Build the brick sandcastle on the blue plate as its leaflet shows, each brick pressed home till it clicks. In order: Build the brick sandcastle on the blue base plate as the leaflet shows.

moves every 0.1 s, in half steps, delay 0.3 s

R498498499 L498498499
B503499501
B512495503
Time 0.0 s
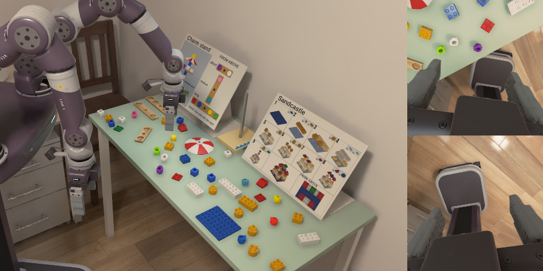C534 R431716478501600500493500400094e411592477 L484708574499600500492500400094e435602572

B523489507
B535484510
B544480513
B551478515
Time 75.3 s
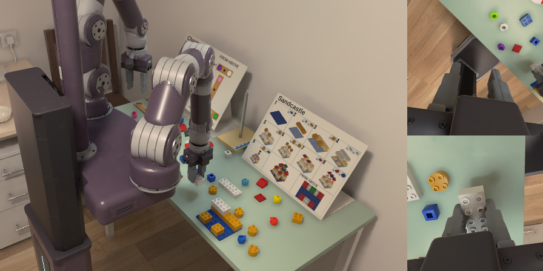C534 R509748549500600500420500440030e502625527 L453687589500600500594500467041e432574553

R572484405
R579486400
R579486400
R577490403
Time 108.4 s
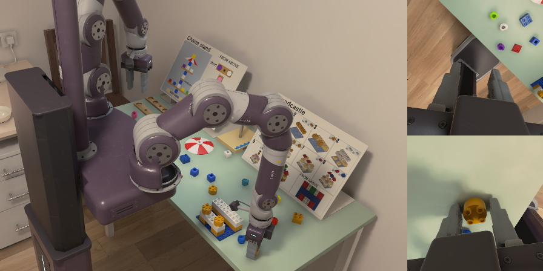C534 R557762480500600500459500409041e549636478 L453687589500600500594500467041e432574553

R498494499500500500490
R498474499500500500490
R499450502
R499436502
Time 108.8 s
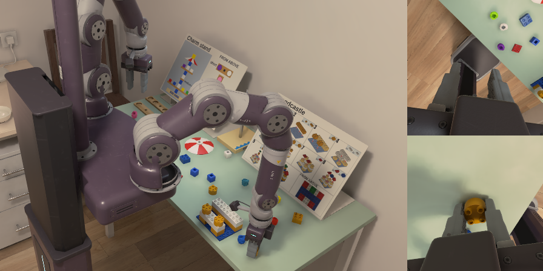C534 R557762480500600500459500409030e549636478 L453687589500600500594500467041e432574553

R498434499
R498456499
hold
hold
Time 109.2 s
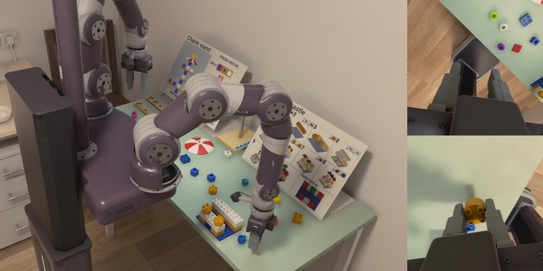C534 R557753480500600500459500409030e547627478 L453687589500600500594500467041e432574553

hold
R486484520500484500500
R470470546500466500500
R456470568500454500500
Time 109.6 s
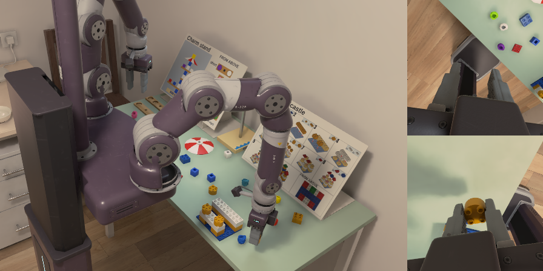C534 R557748480500600500459500409030e545622477 L453687589500600500594500467041e432574553

R449476582500448500500
R447480592500446500500
R445480591500444500500
R443480590500444500500
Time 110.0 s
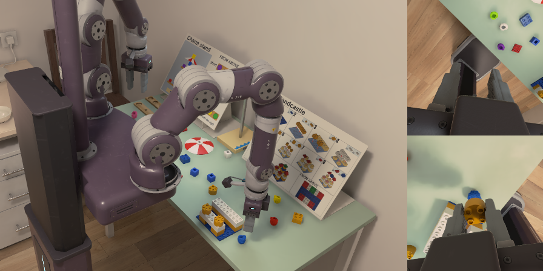C534 R550743491500600500484500401030e541618485 L453687589500600500594500467041e432574553

R443482590502444501500
R446490585502448501500
R452502575501452503500
R469524548501458503500
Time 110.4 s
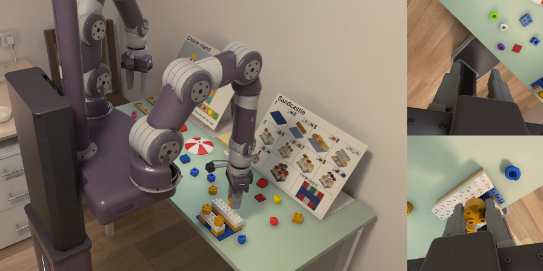C534 R539738512501600499525499403030e529614501 L453687589500600500594500467041e432574553

R486542520502468501500
R497532503502482501500
hold
R499500497
